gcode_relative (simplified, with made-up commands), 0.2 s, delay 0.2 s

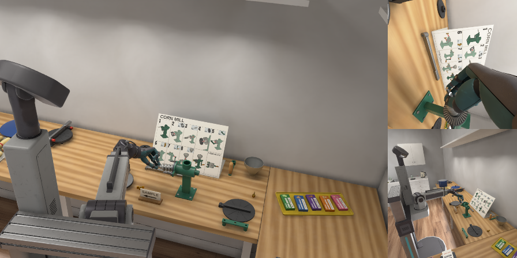R 635 -63 144, -12 -73 -67, 99 -16 0, 9, tips 15 32 122, 24 57 122, 6 54 124, -9 31 78, -18 32 70. Base. Camera -878 -368 1285, 86 7 -51, 11 -99 5

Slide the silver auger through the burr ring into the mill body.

G91 G1 X0.0 Y0.0 Z0.0 A0.0 B0.0 C0.0 S0.0
M100 (thumb) 1.0 5.7 -0.6
M100 (index) 0.1 2.5 0.3
M100 (middle) 0.1 -3.2 -0.8
